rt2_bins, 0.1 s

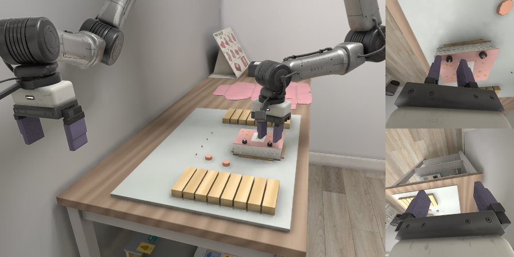R 580 -222 1005, 0 0 -100, 0 -100 0, 94. L 160 125 857, 0 0 -100, -33 -94 0, 35. Base. Camera 949 199 1224, -85 -34 -40, -34 94 -6

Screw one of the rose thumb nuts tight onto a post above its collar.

0 128 128 128 128 128 128 0 132 122 132 128 128 143 159 128 128 128
